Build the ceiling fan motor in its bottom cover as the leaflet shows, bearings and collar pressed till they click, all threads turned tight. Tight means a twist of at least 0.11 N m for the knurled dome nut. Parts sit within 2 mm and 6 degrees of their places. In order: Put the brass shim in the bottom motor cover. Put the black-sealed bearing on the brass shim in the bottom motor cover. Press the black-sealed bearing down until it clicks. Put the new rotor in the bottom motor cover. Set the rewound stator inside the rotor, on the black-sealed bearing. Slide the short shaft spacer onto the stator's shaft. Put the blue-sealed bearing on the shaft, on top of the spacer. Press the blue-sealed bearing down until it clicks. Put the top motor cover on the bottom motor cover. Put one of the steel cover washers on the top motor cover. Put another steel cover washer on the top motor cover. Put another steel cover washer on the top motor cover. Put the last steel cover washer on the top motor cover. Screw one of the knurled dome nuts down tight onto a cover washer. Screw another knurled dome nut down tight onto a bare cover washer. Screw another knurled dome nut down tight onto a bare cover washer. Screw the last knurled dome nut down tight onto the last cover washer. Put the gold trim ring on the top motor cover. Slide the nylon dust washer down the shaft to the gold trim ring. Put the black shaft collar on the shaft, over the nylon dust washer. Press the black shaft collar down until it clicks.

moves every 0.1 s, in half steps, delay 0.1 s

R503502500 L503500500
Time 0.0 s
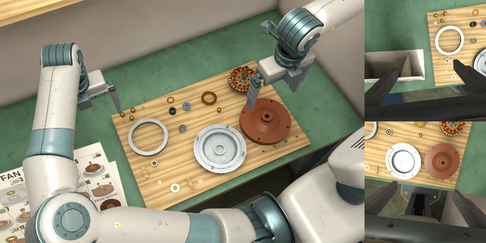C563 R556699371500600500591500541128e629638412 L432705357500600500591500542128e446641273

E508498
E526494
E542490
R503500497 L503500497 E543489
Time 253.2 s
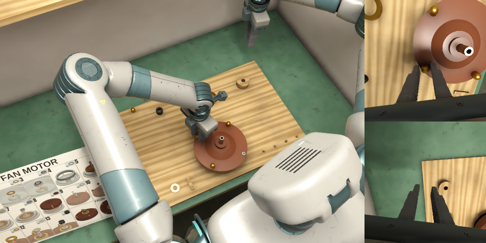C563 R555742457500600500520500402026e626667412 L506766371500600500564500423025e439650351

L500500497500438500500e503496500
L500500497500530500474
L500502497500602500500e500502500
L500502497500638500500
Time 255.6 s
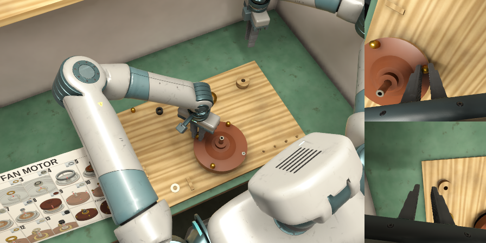C563 R555742457500600500520500402026e626667412 L506766371500600500414500550015e437652351

L501502498500576500500e502500501
L500502497500574500500
L500502497500554500500
hold
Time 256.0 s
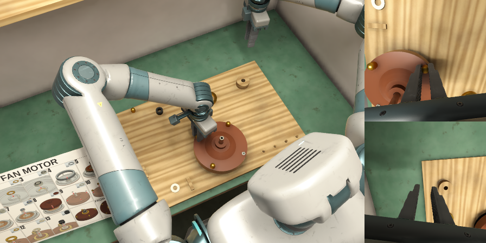C563 R555742457500600500520500402026e626667412 L506766371500600500446500584015e437652351

hold
hold
hold
hold
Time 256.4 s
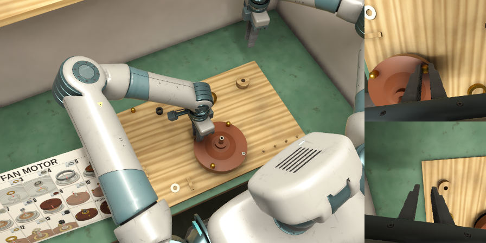C563 R555742457500600500520500402026e626667412 L506766371500600500457500590015e437652351

L500502497500456500510
L500502497500408500500e500500500
L501502498500368500500
L500500500500352500500e504494501
L500500500500348500500
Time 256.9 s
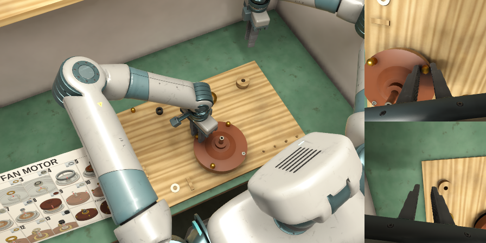C563 R555742457500600500520500402026e626667412 L506766371500600500428500569025e437652351

L498500499502346501500
L500502497502346501500e504496501
L500502497500362500500
L500502497500440500500
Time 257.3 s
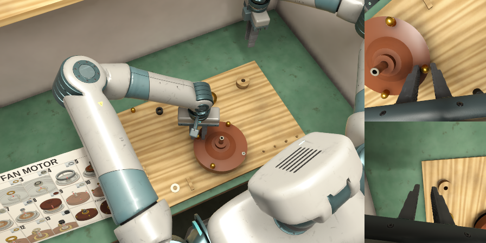C563 R555742457500600500520500402026e626667412 L506766371500600500400500493025e438652351

L500500497500526500474e500500500
L500502497500578500500
L500502497500592500500
L500502497500586500500
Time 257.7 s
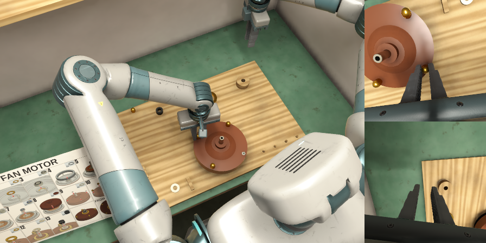C563 R555742457500600500520500402026e626667412 L506766371500600500402500481016e438652351

L500502497500582500500e500500500
L500500497500580500500
L500500497500578500500
L500500497500578500500
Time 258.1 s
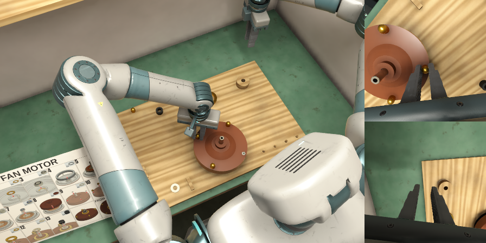C563 R555742457500600500520500402026e626667412 L506766371500600500404500526016e438652351

L498500499500578500500e502502501
L500500500500578500500
L500500500500578500500
L500502497500578500500
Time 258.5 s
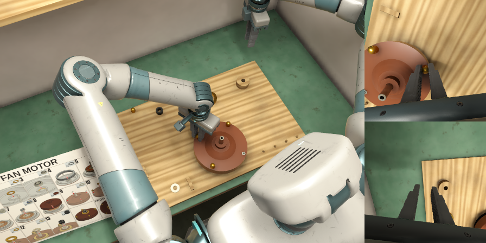C563 R555742457500600500520500402026e626667412 L506766371500600500422500563016e438652351

L500502497501574498500e498500499
L500502497501556498500
hold
L500502497500514500500
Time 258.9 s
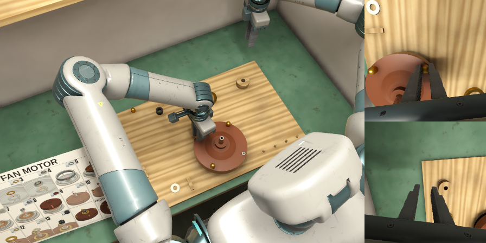C563 R555742457500600500520500402026e626667412 L506766371500600500449500586016e437652351

hold
hold
hold
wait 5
L498502496500454500510
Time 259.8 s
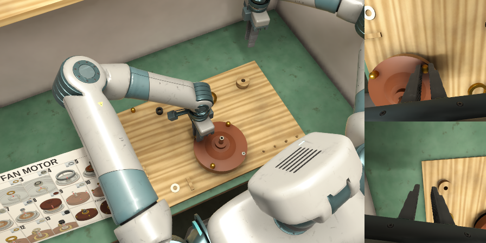C563 R555742457500600500520500402026e626667412 L506766371500600500458500591015e438652351

L498502496500408500500
L500502497500368500500e500500500
L500500497500354500500
L501500498500348500500
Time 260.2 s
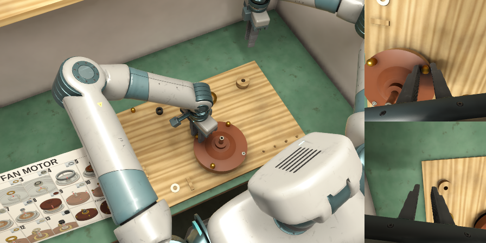C563 R555742457500600500520500402026e626667412 L505766371500600500428500569025e437653351

L500500497500346500500e504496501
L498502499500346500500
L498502499500362500500
L501502498500438500500
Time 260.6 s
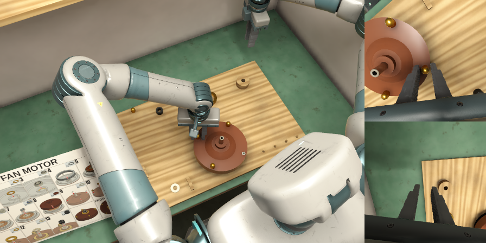C563 R555742457500600500520500402026e626667412 L505766371500600500400500494025e438652351

L501502498500524500474e502502501
L500500497502578501500
L500500497502592501500
L500500497500588500500
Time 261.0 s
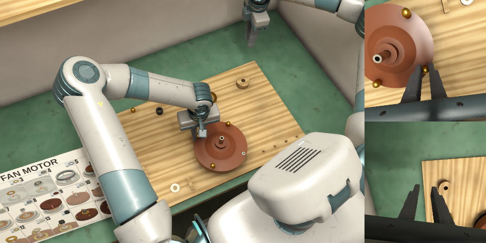C563 R555742457500600500520500402026e626667412 L506766371500600500402500481016e438652351

L500500497500580500500e500500500
L500500497500564500500
L498500499500548500500
L500500497500536500500
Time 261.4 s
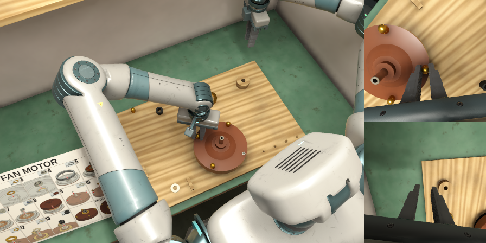C563 R555742457500600500520500402026e626667412 L506766371500600500403500525016e438652351

L500502497500528500500
L500502497500526500500
L500502497500528500500
L500502497500542500500
